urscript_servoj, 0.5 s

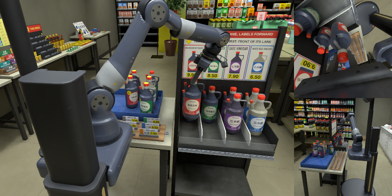R joints 57 44 60 16 95 42, 370 -375 299, 6 40 -91, -98 18 1, 30. Torso joints 575. Base. Camera -561 -304 642, 89 16 -44, 17 -99 -2
servoj([1.0031, 0.7654, 1.0460, 0.2721, 1.6505, 0.7293])
rq_move(185)
set_torso([0.575])
set_base([0.000, 0.000, 0.0000])

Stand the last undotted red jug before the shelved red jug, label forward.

servoj([0.9801, 0.8127, 1.0871, 0.2810, 1.5488, 0.7065])
rq_move(255)
